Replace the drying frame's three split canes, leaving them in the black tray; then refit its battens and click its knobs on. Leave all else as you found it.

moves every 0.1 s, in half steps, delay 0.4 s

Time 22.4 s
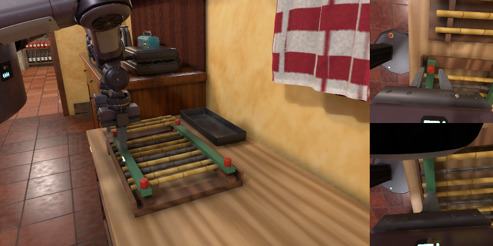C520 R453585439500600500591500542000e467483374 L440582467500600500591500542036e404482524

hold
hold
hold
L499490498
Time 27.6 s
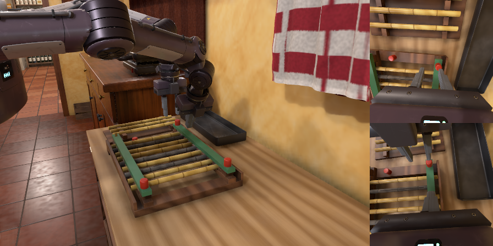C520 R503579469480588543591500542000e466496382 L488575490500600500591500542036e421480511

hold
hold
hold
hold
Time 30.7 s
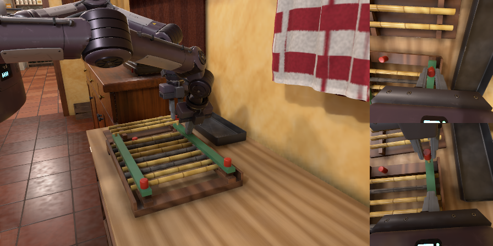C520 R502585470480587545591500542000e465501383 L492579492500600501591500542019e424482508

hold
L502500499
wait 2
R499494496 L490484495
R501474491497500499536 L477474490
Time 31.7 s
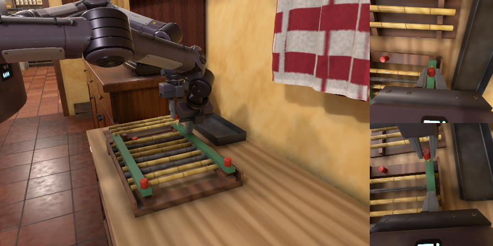C520 R502584470480588544591500542000e465500383 L491578492500600501591500542019e424482508

R546502395475500490500e499472487 L482566492500500500500e510528498
R546502397477500490500e498472490 L492546497499500498517e509522496
R542498396477500490500 L495528498
R540498397477500490500 L497514499
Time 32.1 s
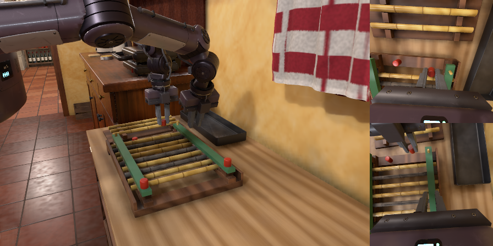C520 R508574456485593534591499542025e467491377 L478585487500600501591500542019e418483515

R541500399477500490500e502510499
R541500405479500491500e504518499
R528502427483500494500
R519500448487500494500
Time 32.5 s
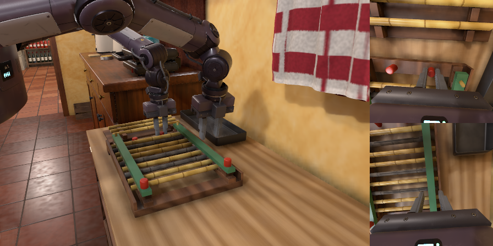C520 R519575433492598517591500542036e468484372 L477595486500600500591499542019e419487515

R509498469492500497500
R504498481497500497500
hold
R498500494
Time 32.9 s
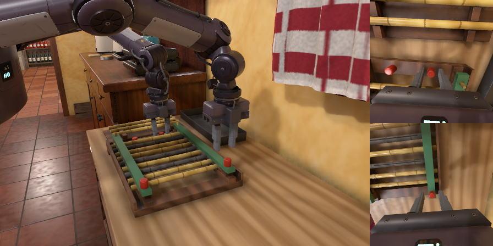C520 R527575415499600503591500542036e468484369 L477595486500600500591499542036e419488515

hold
hold
hold
hold
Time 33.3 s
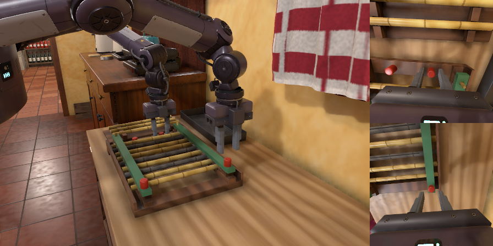C520 R529575412501600500591499542036e469484368 L477595486501600500591499542036e419488515

R496500500
L497498497
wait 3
L499480498
L500458496500500500464
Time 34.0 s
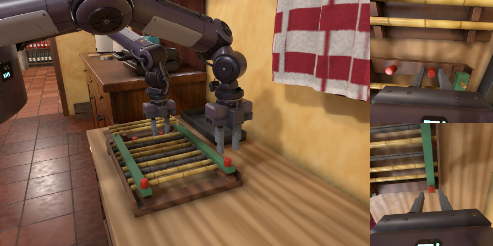C520 R529575412500600500591499542036e469484368 L477595486501600500591499542036e419488515

L509438484
L523430466497500499500
L541448444493500498500
L556474427490500497500e544500453
L561492419490500495500e550506445
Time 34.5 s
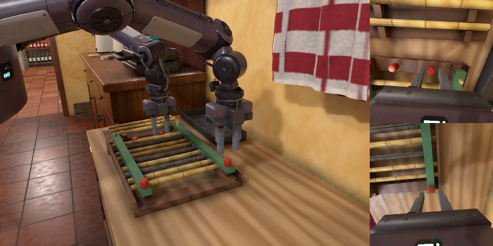C520 R529575412500600500591499542036e469484368 L477591486501600500591499542036e418486516

L562498416490500495500e551512438
L561498419492500495500
L561498419491500493500
L561498419489500493500
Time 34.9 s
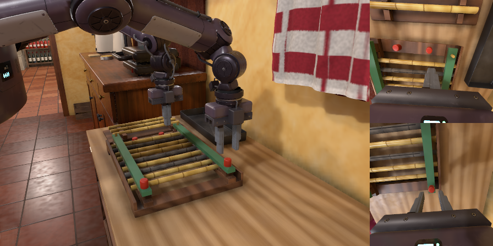C520 R529575412500600500591499542036e469484368 L486580475502600495591500542000e423483510

L562500421490500495500
L559498424490500495500
L552498429492500495500
L538498447494500496500
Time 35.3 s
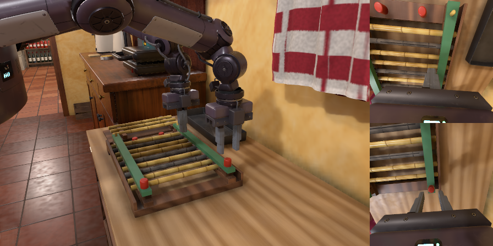C520 R529575412500600500591499542036e469484368 L500580457506599488591500542000e433486497

L525496465494500496500
L514498482
L507498491
L500498496
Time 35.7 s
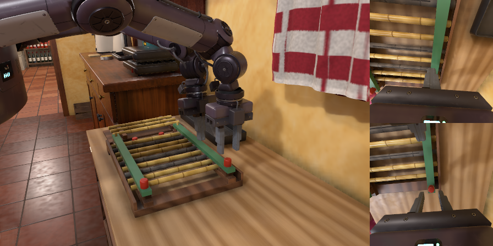C520 R529575412500600500591499542036e469484368 L514580440509598481591500542000e440491481

hold
hold
hold
hold
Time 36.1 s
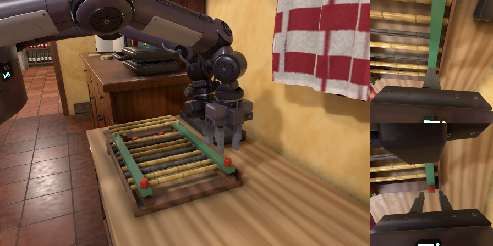C520 R529575412500600500591499542036e469484368 L519580434510597478591500542000e442493474

L495498504
hold
R496498500
hold
hold
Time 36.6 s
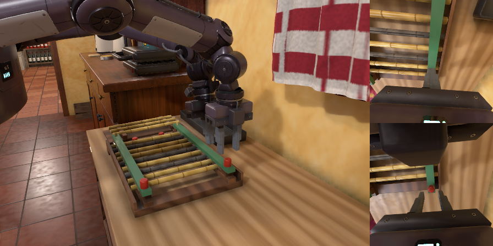C520 R529575412500600500591499542036e469484368 L519580434510597478591500542000e442493474

R496514501498500501500 L496512500
R496532501 L496526500
R496538501e504544516 L496530501498500501500
R496534501500498500464e505548513 L498526501
R495526498e502534512 L497518499
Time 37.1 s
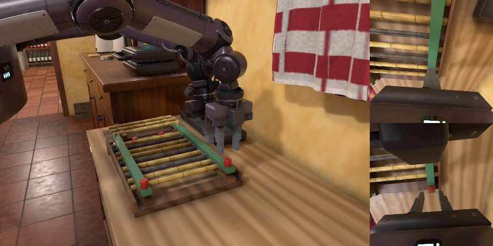C520 R529575412500600500591499542036e469484368 L519580434510597478591500542000e442492475

R495514498500500500500e497518514 L496514500
hold
hold
hold
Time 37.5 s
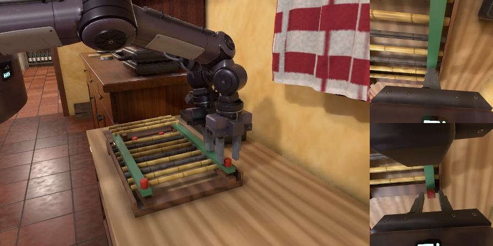C520 R529584413500600500590500543036e469491370 L519585435510597477591500542000e442496474

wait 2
R496490500
R496480500
R497472499
R497476499
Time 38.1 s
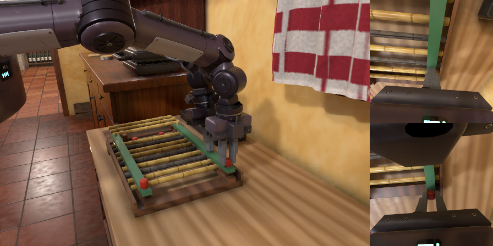C520 R529584413500600500591500542019e469492371 L519585435510597477591500542000e442496473

R497484499
hold
hold
hold
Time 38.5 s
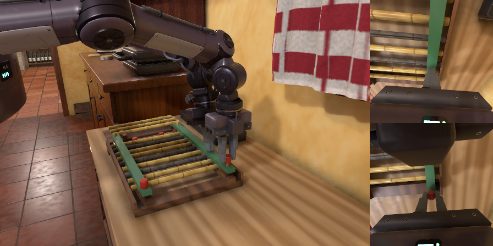C520 R528581413500600500591500542019e469490370 L519585435510597477591500542000e442496473

hold
hold
R500500500
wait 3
R490484495 L495496498
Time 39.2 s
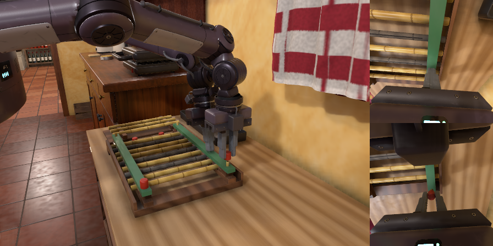C520 R528579413500600500591500542019e469489370 L519585435510597477591500542000e442496473

R479474489 L490476497
R451494473 L463454488504500500500e493460526
R428524463 L433446481507500502500
R437552468 L411462474510500505500
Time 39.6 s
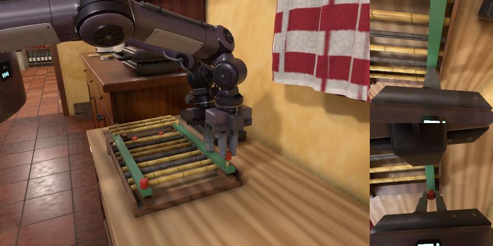C520 R529579413500600500591500542019e469489371 L519585435510597477591500542000e442496473

R459574481500500500500 L401486471511500507500
R480570493 L401500471513500506500
R491548499500500500517 L402502473513500506500e495488508
R496526500e501512513 L397500471511500507500e498490501
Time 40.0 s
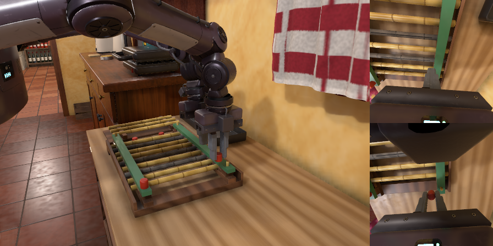C520 R520579408500600500591500542019e471485356 L512578432509598480591500542000e440489480

R496512500 L397500471511500507500e500494496
R496504500 L403502470511500507500e503492486
L411506474510500505500e503480475
L432512479508500503500e503484475
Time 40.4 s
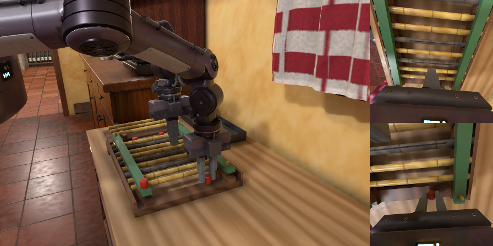C520 R515593405500600500591500542019e472492352 L490576425506599490591499542000e438485485

L457514488506500504500
L474514495
L489512498
hold
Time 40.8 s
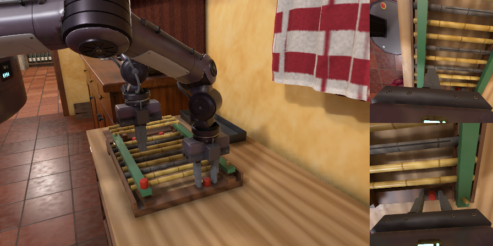C520 R514595405500600500591500542036e472492353 L469577419502600498591499542000e438482483

R498498501
hold
hold
hold
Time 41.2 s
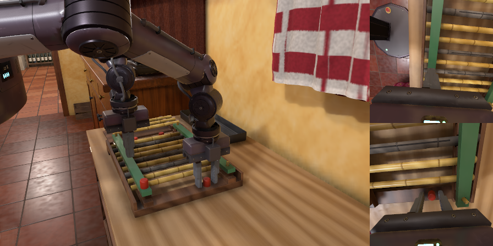C520 R514595405500600500591500542036e472492353 L463580417500600501591500542000e439482480

hold
hold
R496498501 L500500500
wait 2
R498498501
hold
R497488499
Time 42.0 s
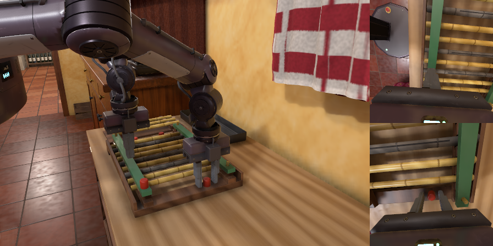C520 R514595405500600500591500542036e472492353 L463580417500600501591500542000e439483480

R496468500
R489444498
R477422491
R457420482
R434438472
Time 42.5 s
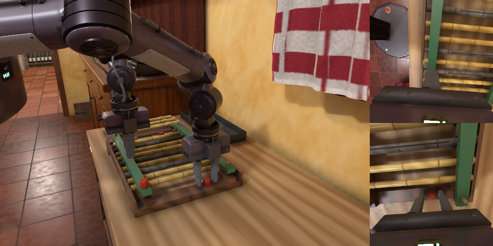C520 R514593405500600500591500542036e472492352 L463581417500600501591500542000e439483480

R417464463e484476435 L498498501
R408486460e482486436
R406498461e482496441
R411500463e482500447
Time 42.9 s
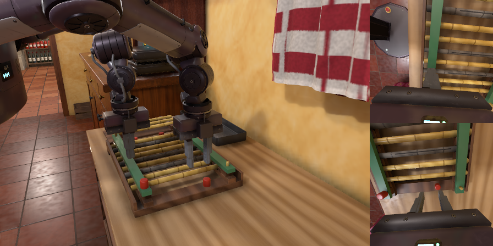C520 R507578402501600500591499542036e470483345 L463580417500600501591500542000e439483480

R424498469
R445498478
R465500487
R478500493
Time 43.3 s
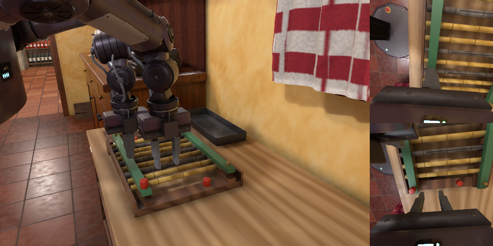C520 R488575393501600500591499542036e466479329 L463580417500600501591500542000e439483480

R488500496
hold
hold
hold
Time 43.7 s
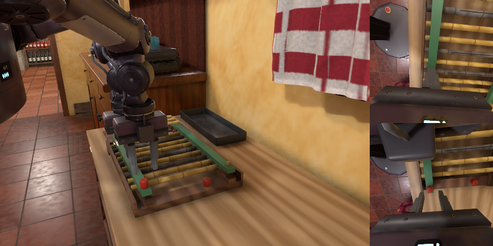C520 R477575388500600500591500542036e463480321 L463580417500600501591500542000e439483480

R496514501 L498512501
R494530502 L498524501
R496538501501500502500 L498528501
R498536501501500502464 L498524501
R498524501 L498518501
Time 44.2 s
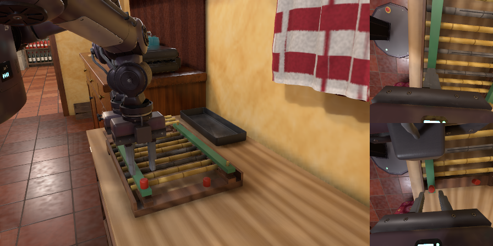C520 R477575388500600500591500542036e462480321 L463580417500600501591500542000e439483480

R498512501 L498512501
R498506501 L498514501
hold
R496500500500500500500 L499514503500500500500
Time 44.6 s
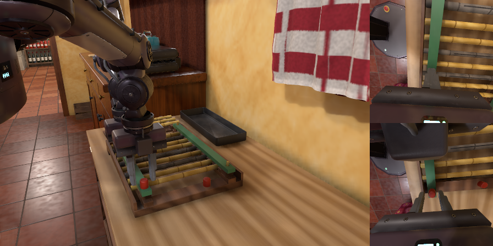C520 R476583388499600500591501542036e464484322 L464586417500600501591500542000e440486479

hold
hold
hold
R496490500
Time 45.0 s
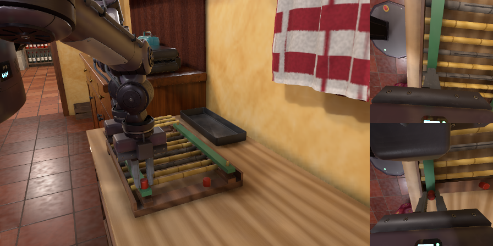C520 R477584388500600500591500542019e464485322 L463586417500600500591500542000e440486479

R495478498
R496472500
R496476500e497484503
R500484500
hold
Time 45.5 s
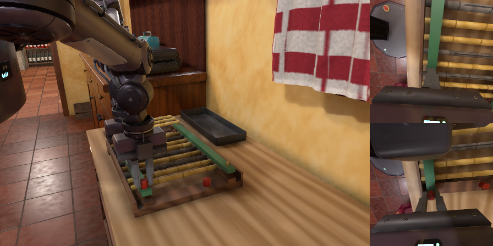C520 R477584388500600501591500542019e464485322 L463586417500600500591500542000e440486479

hold
hold
hold
hold
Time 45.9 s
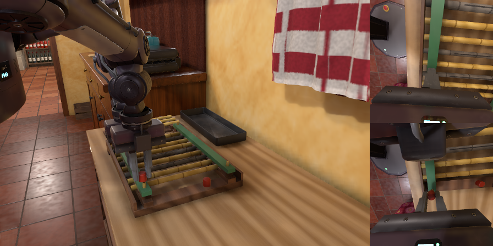C520 R476579388500600500591500542019e463482321 L463586417500600500591500542000e440486479

R501498502
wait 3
R508484505 L499494503
R521474509 L498472507500500500536
R544492520 L496438519499500498500e485460523
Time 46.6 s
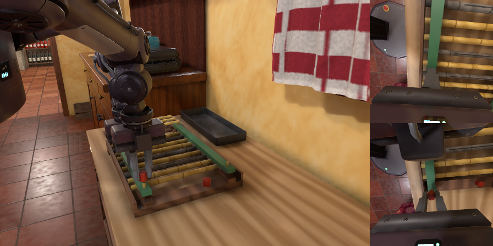C520 R476579388500600500591500542019e463482321 L463586417500600500591500542000e440486479

R563524530 L490418536497500497500
R557556526 L487432563
R537574518 L485458585495500498500
R518566508 L482480594495500498500
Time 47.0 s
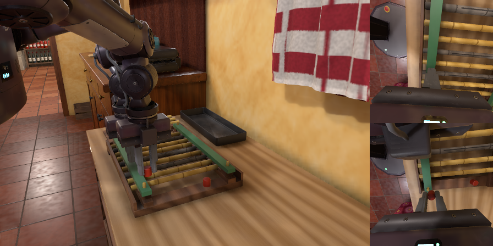C520 R480576389500600501591500542019e463481322 L464582417500600500591500542000e439485480

R505548502499500498517e509522518 L481492597495500498500e440498589
R498528501e505510513 L482498599495500498500e432500586
R498514501 L483500601495500498500e426508581
L483500601495500498500e421512575
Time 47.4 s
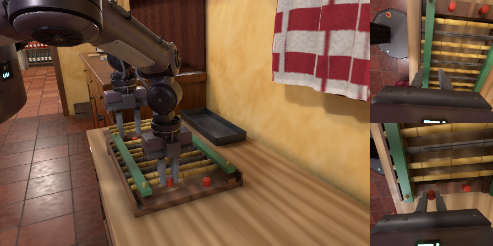C520 R491589394499600500591501542019e468486331 L461569433502600497591499542036e431477495

L482498599495500498500e418514565
L484498598495500498500e415518558
R497500499 L484498598495500498500e414520550
L484498598495500498500e419522539
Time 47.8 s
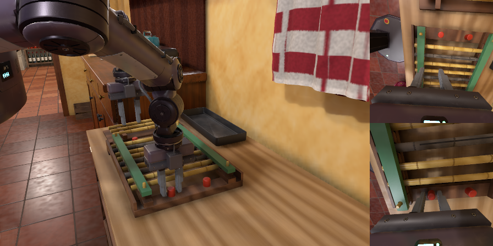C520 R492595395500600500591500542036e469489334 L458569455504600492591499542036e415477515

L484498598495500498500e420522532
L484500594495500498500
L486500587495500498500
L489498566
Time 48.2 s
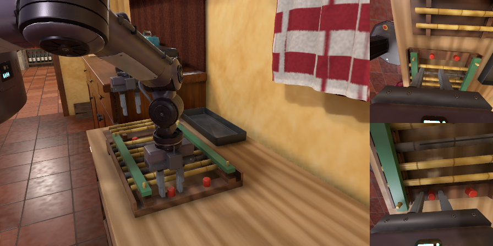C520 R492595395500600500591500542036e469489334 L454568477506599488591499542036e395481528

L491498544
L494498524500500500500
L496498512
L498498505
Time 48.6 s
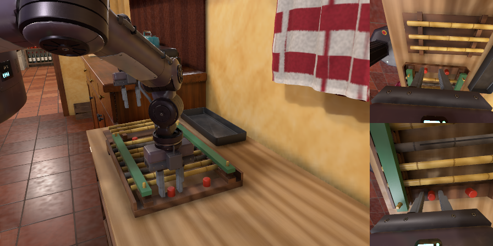C520 R492595395500600500591500542036e469489334 L451569497508598483591500542036e378487534

hold
hold
hold
hold
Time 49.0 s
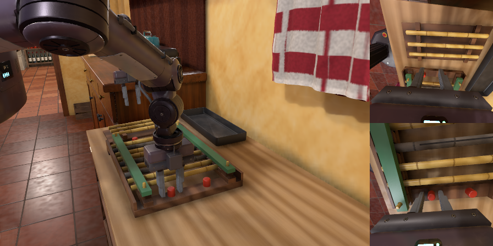C520 R492595395500600500591500542036e469489334 L450569503508598482591500542036e374488535

hold
R499500496 L500498494
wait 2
R497498497
hold
R499494498
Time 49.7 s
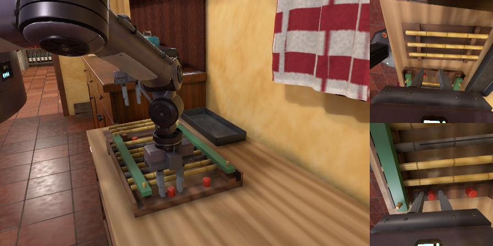C520 R492595395500600500591500542036e469489334 L450569502508598483591500542036e374488535

R497478499
R494456502
R482430515
R467418532
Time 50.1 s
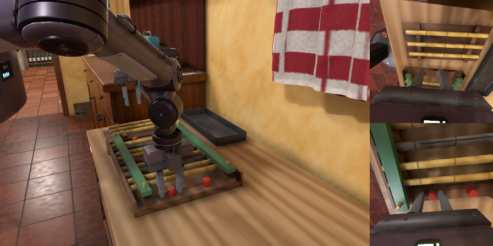C520 R491595394500600500591500542036e469489333 L450569502508598483591500542036e374488535

R446438550
R431466567e508482548
R425488573e510490567
R424496576e510496571
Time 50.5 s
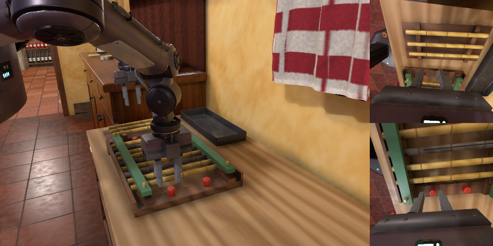C520 R490586396500600500591500542036e468485332 L450569502508598483591500542036e374488535

R423498574e503486580
R427500568e497484578
R443502554
R462506536
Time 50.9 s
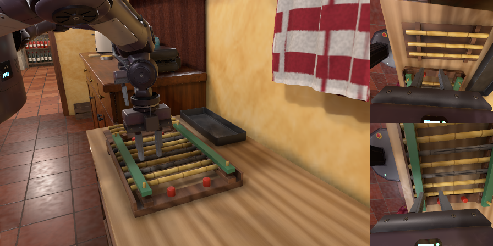C520 R476576410500600500591500542036e469480341 L450569502508598483591500542036e374488535

R479508519
R491508505
hold
R497502499
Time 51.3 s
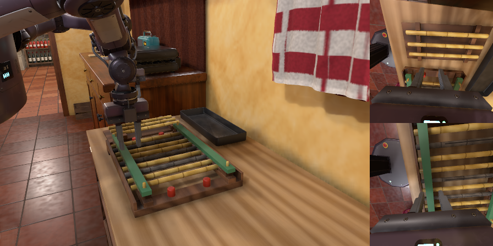C520 R461577425500600499591500542036e469478357 L450569502508598483591500542036e374489535

hold
hold
R499516498
R499532498502500499500
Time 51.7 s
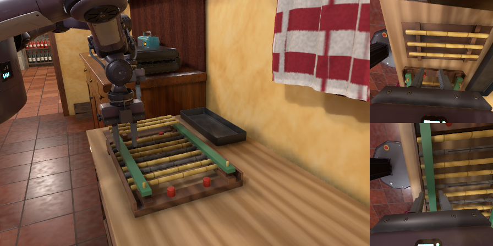C520 R458578428500600500591500542036e469480361 L450569502508598483591500542036e374488535

R497538499
R499536498500500500464
R499526498
R497514499
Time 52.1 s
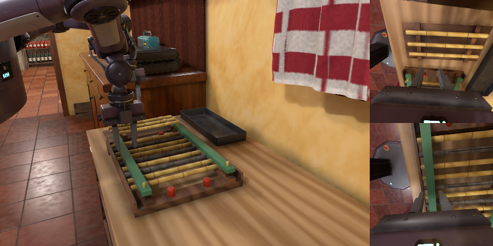C520 R458580428500600500591500542036e469481361 L450569502508598483591500542036e374489535

hold
R499500496
hold
hold
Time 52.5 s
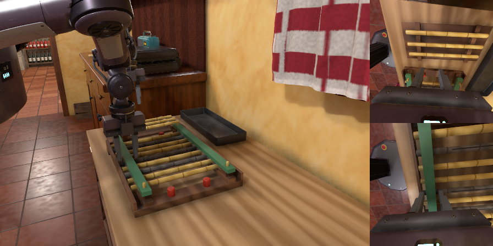C520 R458588428500600500591500542036e470486362 L450569502508598483591500542036e374489535

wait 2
R499484498
R499468498
R499458498e495474498
R499454496e494472496
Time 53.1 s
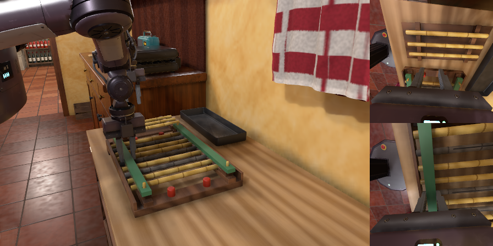C520 R458588428500600500591500542023e470486363 L450569502508598483591500542036e374489535

R506446487500496500500e494466479
R515438471500492500500
R531442447500488500500
R544456424500482500500
